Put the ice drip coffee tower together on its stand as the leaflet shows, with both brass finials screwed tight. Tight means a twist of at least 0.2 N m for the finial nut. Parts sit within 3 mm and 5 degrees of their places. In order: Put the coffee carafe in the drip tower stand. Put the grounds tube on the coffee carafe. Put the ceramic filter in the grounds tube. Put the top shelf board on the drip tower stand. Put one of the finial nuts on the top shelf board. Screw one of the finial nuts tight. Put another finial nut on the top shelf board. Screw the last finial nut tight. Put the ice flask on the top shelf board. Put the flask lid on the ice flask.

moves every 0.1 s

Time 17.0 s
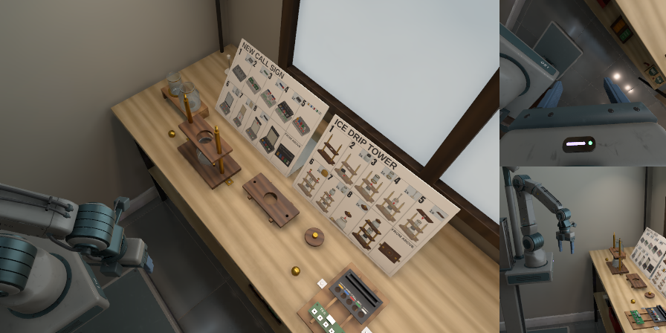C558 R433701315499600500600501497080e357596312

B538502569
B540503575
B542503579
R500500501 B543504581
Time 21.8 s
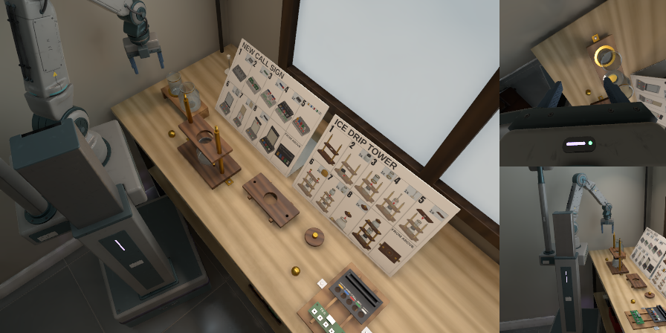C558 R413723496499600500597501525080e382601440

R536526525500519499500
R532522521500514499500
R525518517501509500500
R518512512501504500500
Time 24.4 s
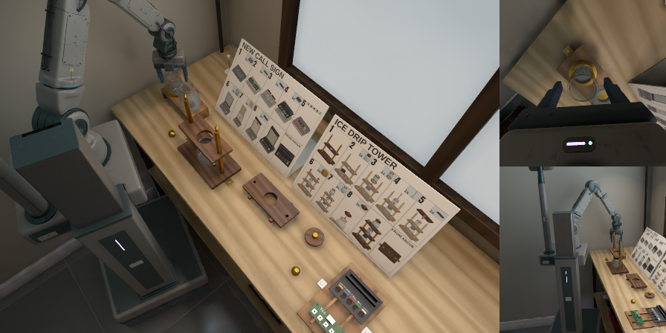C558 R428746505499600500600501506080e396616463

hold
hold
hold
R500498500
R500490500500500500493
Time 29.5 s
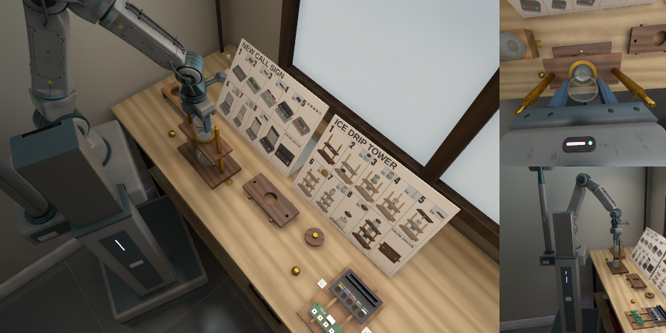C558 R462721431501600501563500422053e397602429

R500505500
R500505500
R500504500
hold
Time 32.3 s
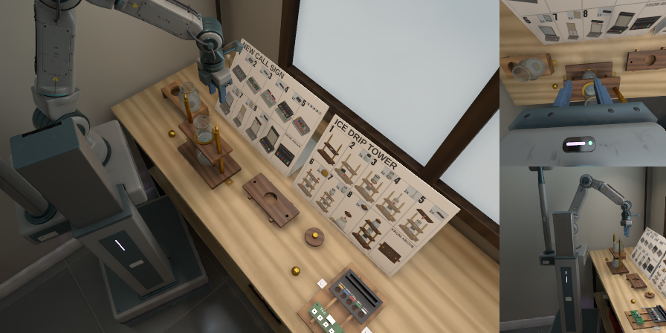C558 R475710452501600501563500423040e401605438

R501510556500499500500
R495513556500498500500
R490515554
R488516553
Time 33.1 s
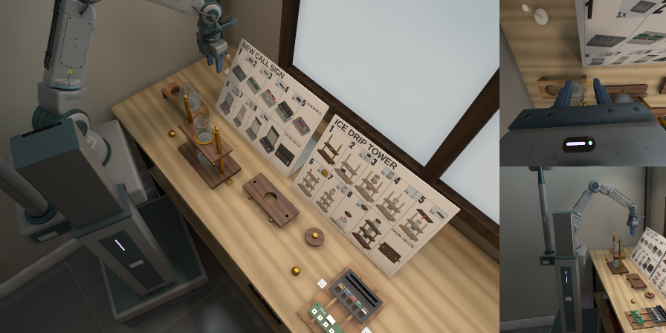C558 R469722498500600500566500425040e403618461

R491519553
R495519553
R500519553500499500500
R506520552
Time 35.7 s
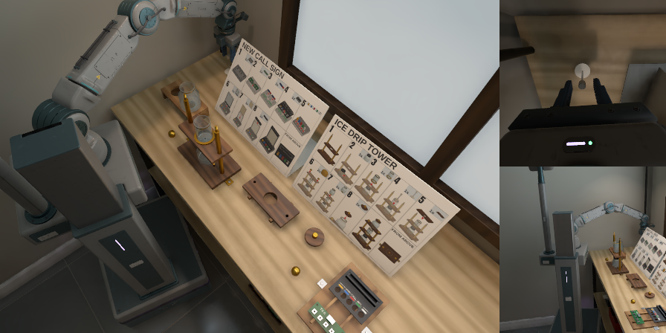C558 R479752544500600500569500427040e419662487

R500499500500500500468
R500500500
R500500500
hold
R500499500
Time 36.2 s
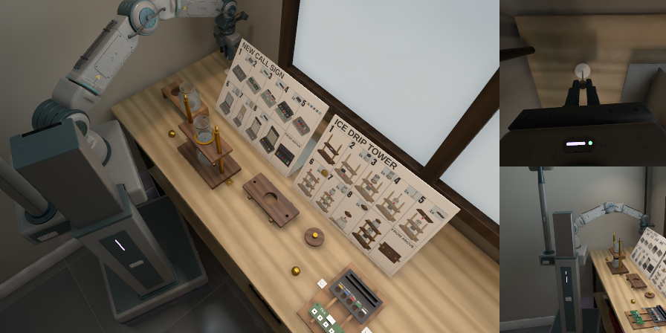C558 R479752544500600500569500427012e419662487

R499491500
R499480499
R495468493
R490462486
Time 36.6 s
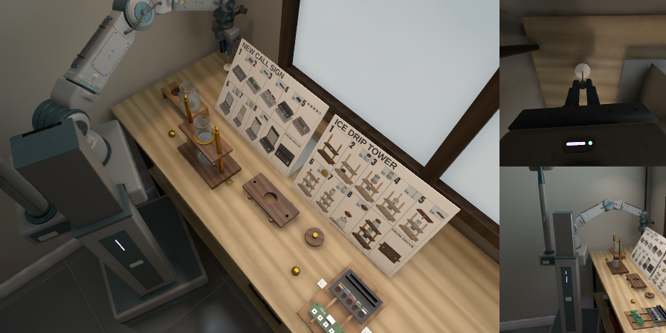C558 R478742542500600500569500427012e417657486

R485458478
R482459471
R482461466500501500500
R484463462
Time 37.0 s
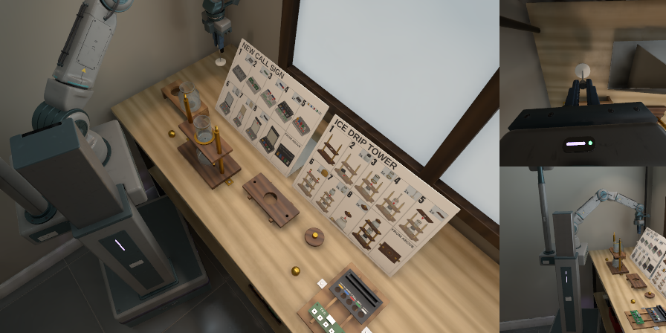C558 R471725530500600501568501427012e409636478

R486466459499501500500
R488469456
R492473452499501500500
R495476450
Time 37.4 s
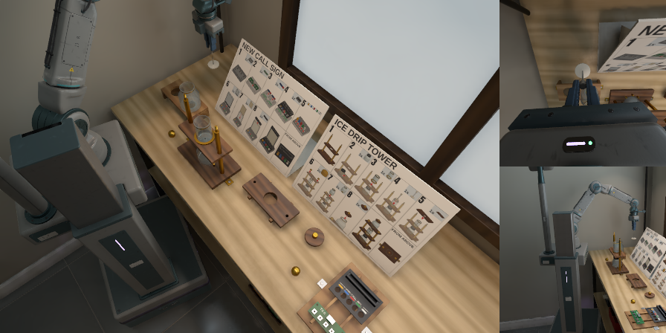C558 R466713511501600501567500426012e401619465

R498478449499501501500
R500480448499502501500
R502481447
R502481447500501500500
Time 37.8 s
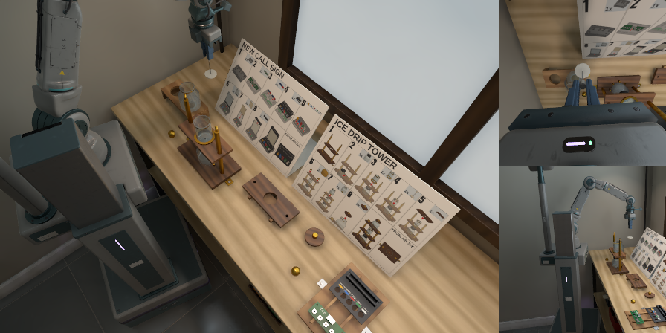C558 R466704489500600501566500425012e397609451

R501481448500501500500
R500481448
R499481449499501500500
R499481448499501500500
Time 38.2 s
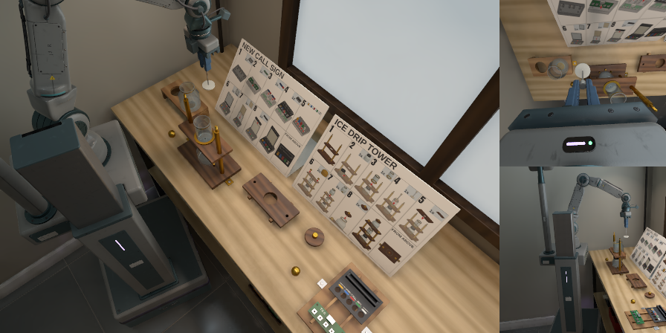C558 R465696467500600501565500424012e392602437

R498483447499501500500
R497486447
R496491448500501500500
R496496450500502500500
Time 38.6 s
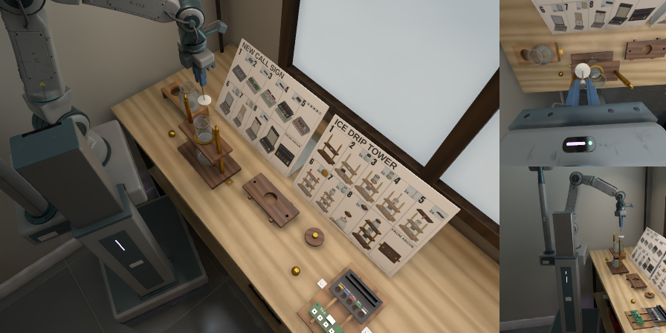C558 R464692445500600501564500423012e386598424

R496501458
R497504466
R498504476
R499503485
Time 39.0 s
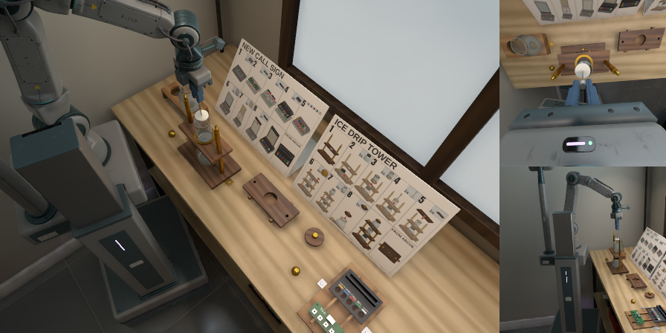C558 R462693432500600501563500422012e383597418

R499502493
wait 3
R500500500
hold
hold
R500505500
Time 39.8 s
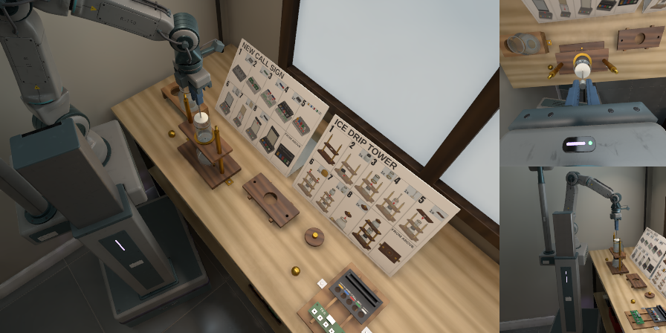C558 R462693431500600501563500422012e383597417

R499511501
R500514501499501499500
R500514500
R500516500500500500500
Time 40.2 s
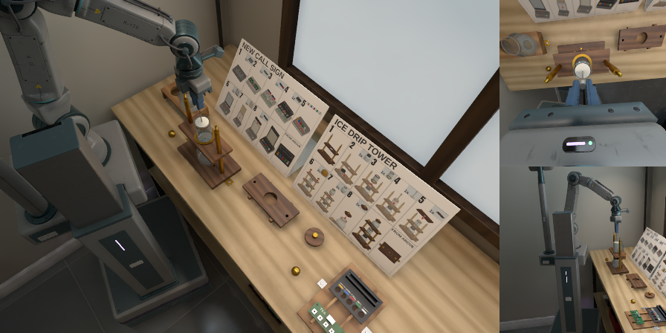C558 R462699431501600500562499422012e385597419

R500519500
R500524500
R500526500
R500527500
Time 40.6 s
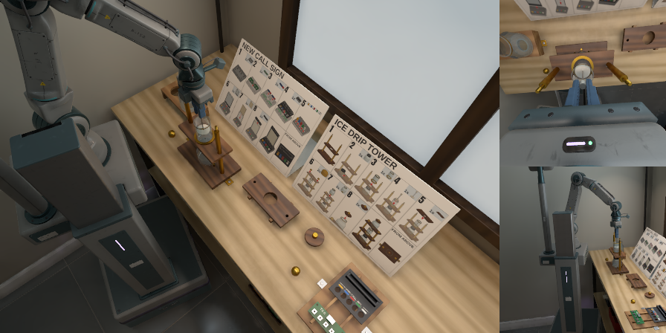C558 R462709431501600500563500422012e390599424

R500525500
R500519500
R500513500
R500510500
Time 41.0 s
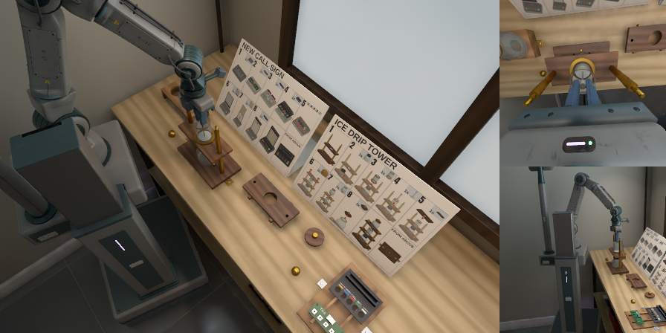C558 R462717431501600500563500422012e394601428

R500508500
R500505500
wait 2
R500500500
hold
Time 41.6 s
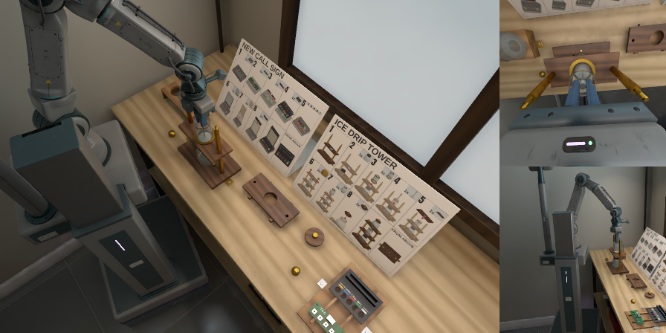C558 R462718431501600500563500422012e396601429

hold
hold
R500500500500500500510
R500500500500500500508
hold
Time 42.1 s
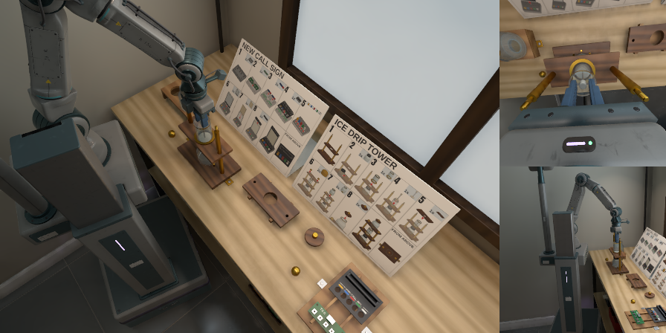C558 R462718431501600500562500422020e396601429

hold
R500497500
R499488500
R502481500500499500500
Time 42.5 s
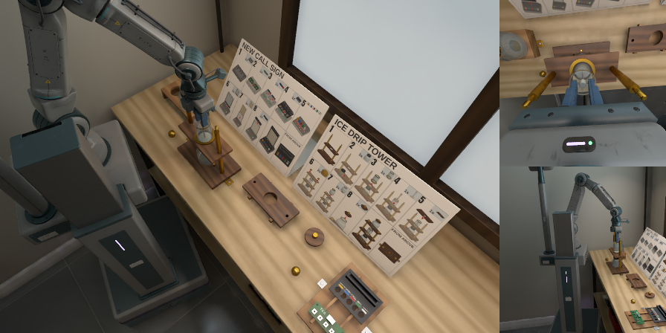C558 R462716431501600500563500422020e394601428

R509478499500497500500
R522482499500493500500
R537489497500486500500
R548498495499480500540
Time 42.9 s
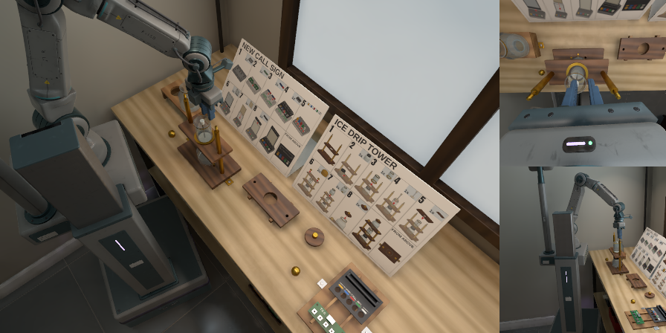C558 R471709431501600501571500429020e397602429

R553507491499476500540
R551515487500473500540
R546522482500472500540
R541527478500473500540
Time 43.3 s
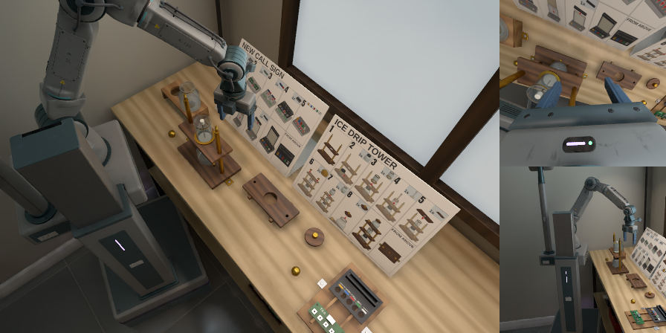C558 R492714425500600500592500461098e416611432

R535531475500473499512
R529534472500472499500
R524536469499472499500
R521537467499472499500
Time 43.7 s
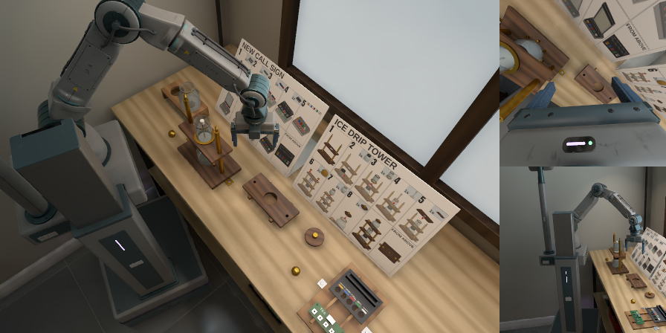C558 R505728414500600500600500500110e433621427

R518536465500473499500
R516535464500473500500
R515533464500473500500
R514530468500475499500
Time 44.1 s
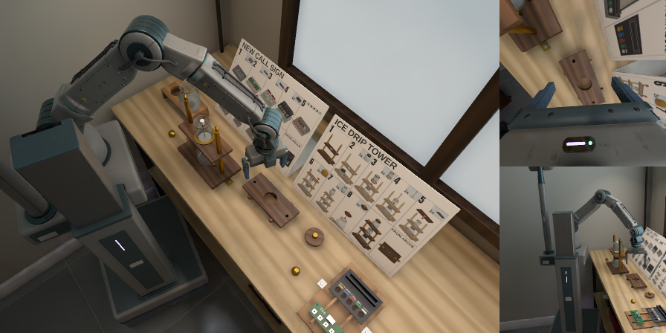C558 R512744399499600500592501539110e444631415

R511525472499480499500
R508520478499484499500
R506514485500489499500
R504509491500493500500
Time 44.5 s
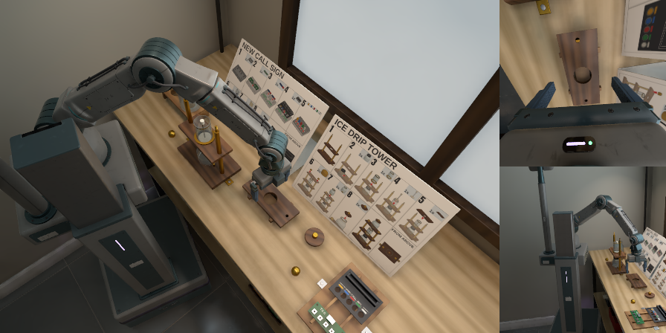C558 R516753389500600500579500561110e449638407

hold
hold
hold
hold
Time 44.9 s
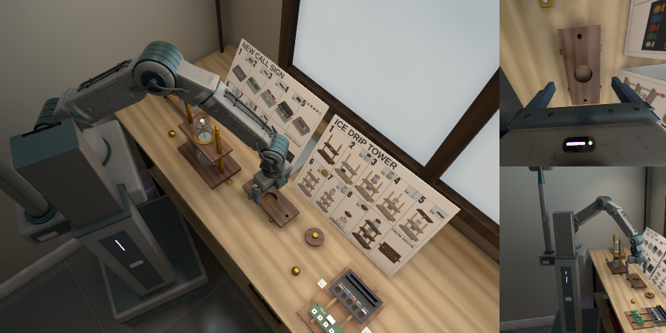C558 R516753388500600500578501563110e450639406

hold
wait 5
R500509500
R500517500500500499500
R500522500
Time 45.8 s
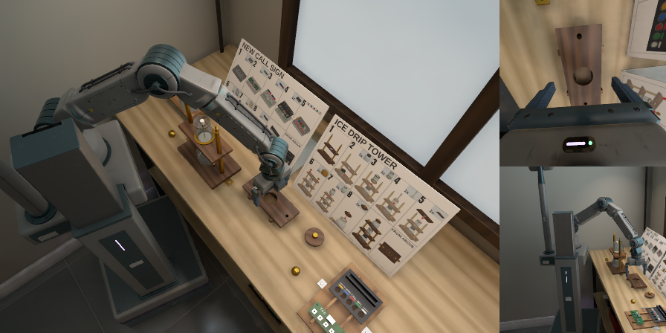C558 R516758388500600500578500563110e451641406

R500521500
R500522501
R501521500
R500518500
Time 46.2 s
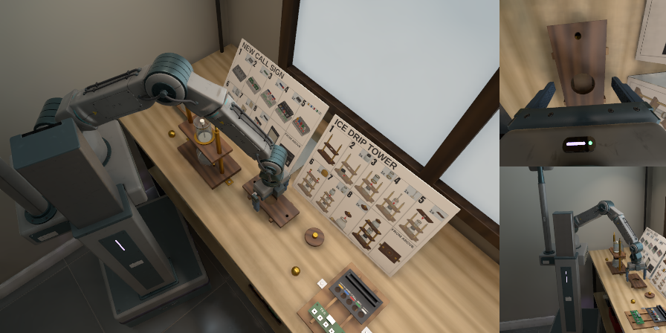C558 R516767388500600500578500563110e454647405

R500513500
R499507500
hold
hold
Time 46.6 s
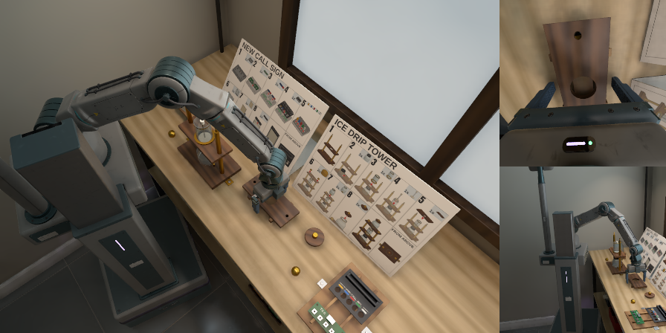C558 R516770388500600500578500563110e455649405

R500500500501500500468
hold
R500500500500500500500
hold
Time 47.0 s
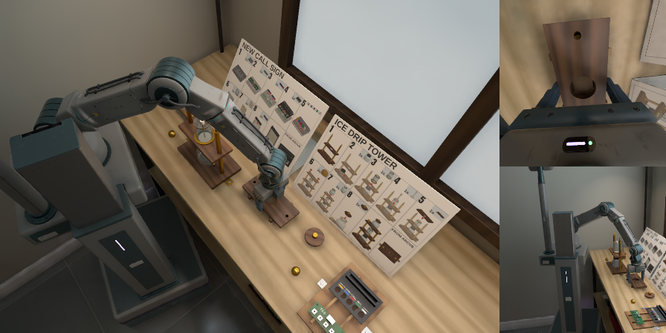C558 R516770388500600500578500563083e455649405

R500498500
R500490500500500500494
R500479501
R498467505
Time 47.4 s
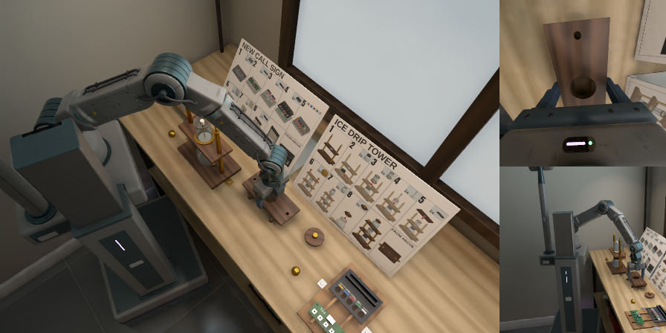C558 R516764389500600500578500563083e454646405

R496460509
R494453514
R492450519e478468517
R490449522
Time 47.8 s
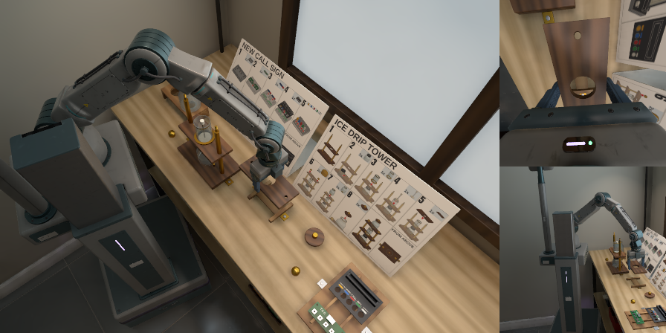C558 R513744395501600500578499563083e446633410

R489450525
R488451524
R488451525
R486452526
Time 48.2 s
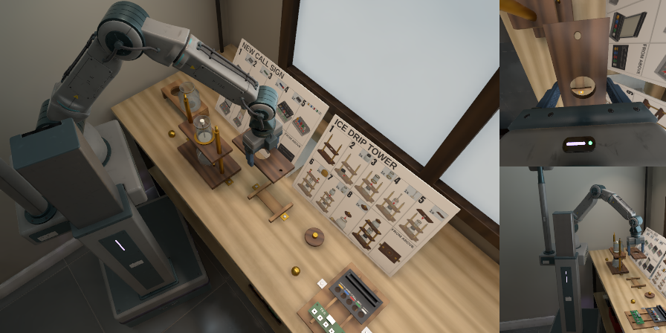C558 R509724406501600500578499563083e434621416

R484452526
R481454526
R477457526
R470462526
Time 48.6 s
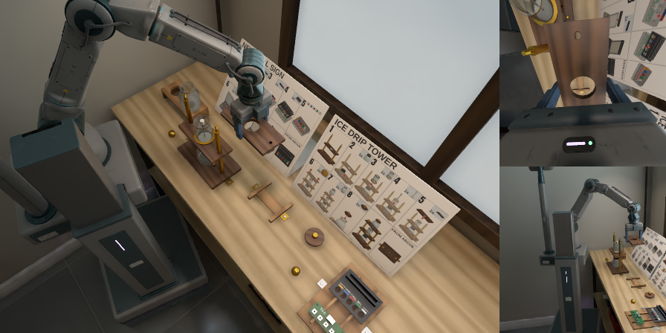C558 R500705417501600500578499563083e421611419

R464468526
R457478524
R452488521
R450498517
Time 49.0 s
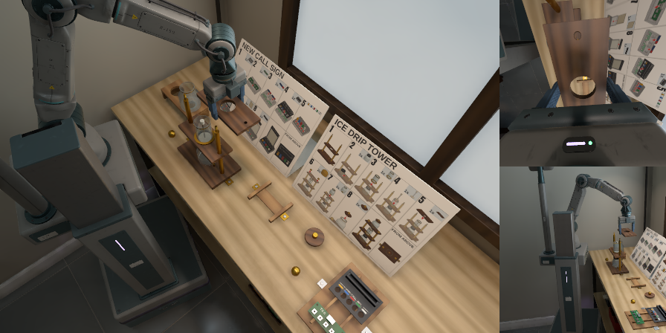C558 R481697427501600500578499563083e403602420

R451504514
R458508511
R466509508
R476508505
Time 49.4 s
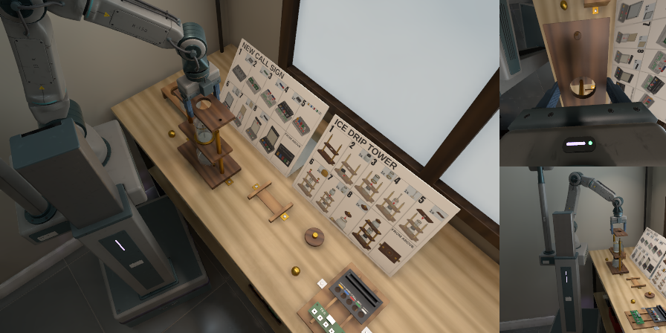C558 R465700431501600500578499563083e390598417

R485506503
R493503501
hold
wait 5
R500501500
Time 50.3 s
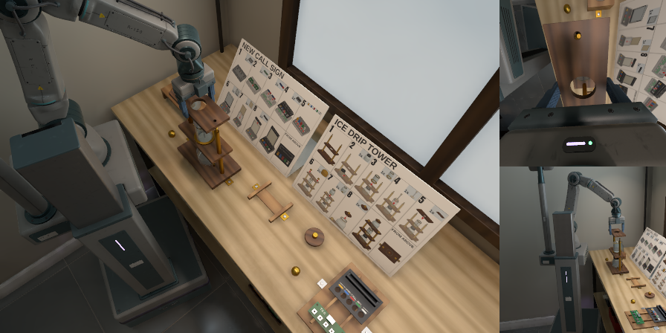C558 R462701431500600500578500563083e387598416

R500503500
R500505500
R500506500
R500506500
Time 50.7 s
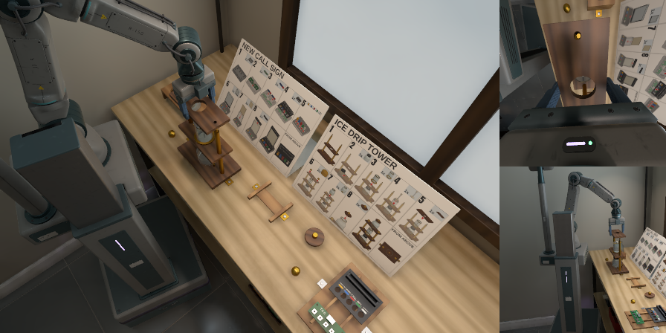C558 R462703431500600500578500563083e388598417

R500505501
R500505501
R500505500
R500505500
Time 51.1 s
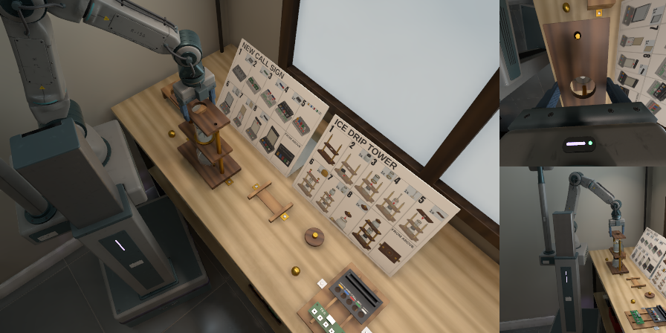C558 R462706431500600500578500563083e390598417

R500505500
R500505500
R500504499
R501503498
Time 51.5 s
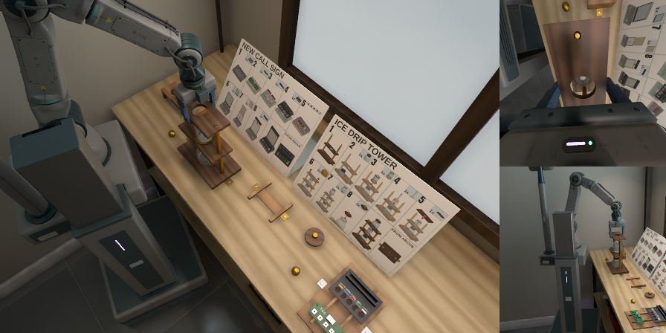C558 R462708431500600500578500563083e391598418

R501501499
R501500501
R501500502
R498500502
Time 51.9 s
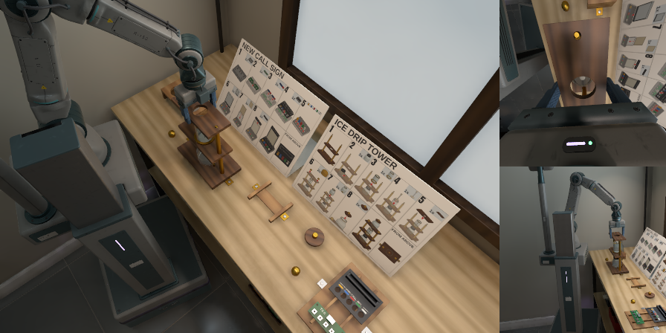C558 R462708431500600500578500563083e392599418

R497500501
R498501499
R499502498
R500504499
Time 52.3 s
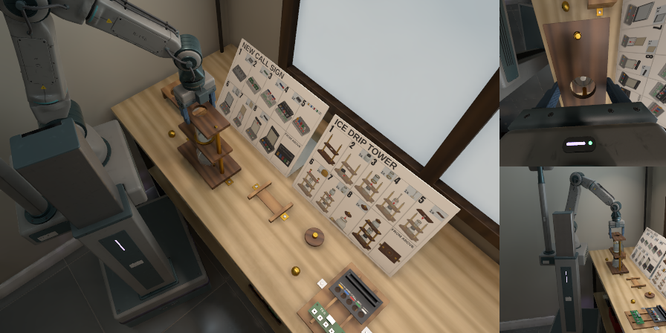C558 R462709431501600500578499563083e391598418

R501505500
R501505500
R500504500
hold
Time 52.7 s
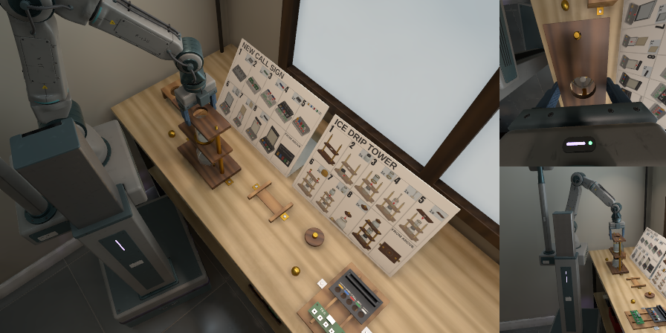C558 R462711431500600500578500563083e393599419

hold
R500500500
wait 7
R500500500500500500517
hold
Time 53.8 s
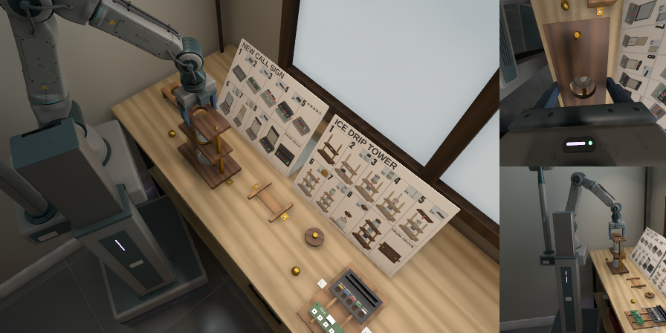C558 R462711431500600500578500563100e393599419

hold
hold
R500499500
R500492500
R500484500
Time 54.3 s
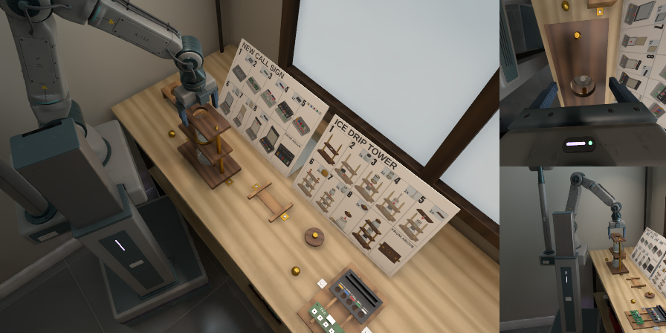C558 R462709431500600500578500563100e392599418

R501475498
R504470494
R511468486
R517470478
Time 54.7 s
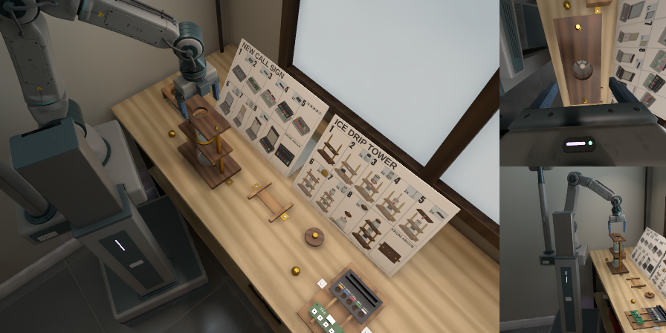C558 R465696427501600500578500563100e387598416

R520476476
R518482478
R513489483
R508493488
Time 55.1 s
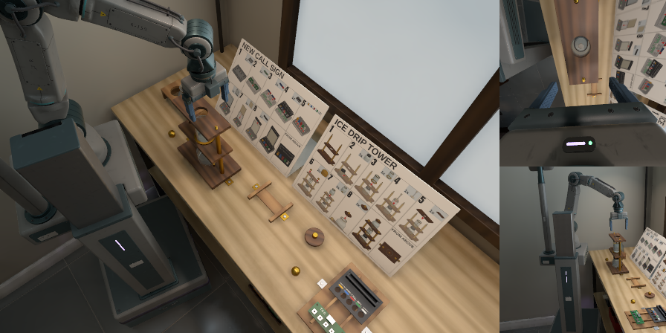C558 R472689419500600500578500563100e390598415

R504497494
hold
R500500500
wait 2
B493500500
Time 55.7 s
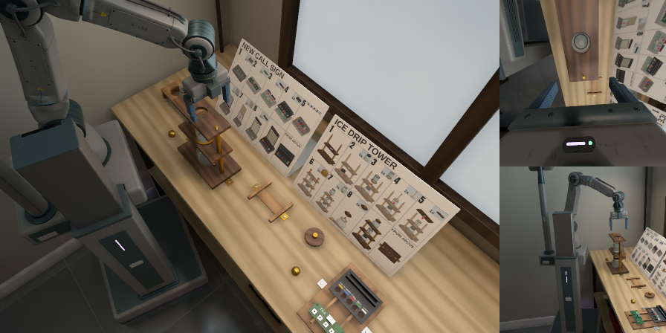C558 R473689418500600500578500563100e390598415

B479500500
B463500500
B451500500
B444500500
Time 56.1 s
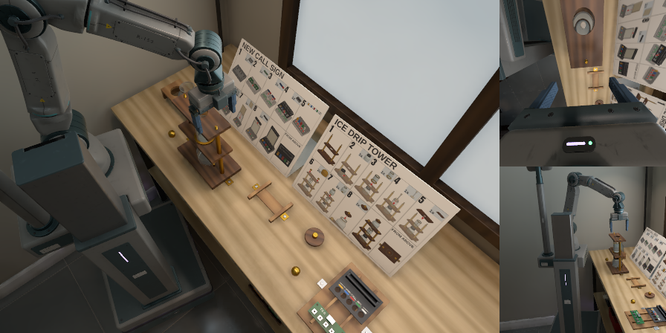C558 R478689406500600500578500563100e396598403

B442500500
B446500500
B456500500
B469500500
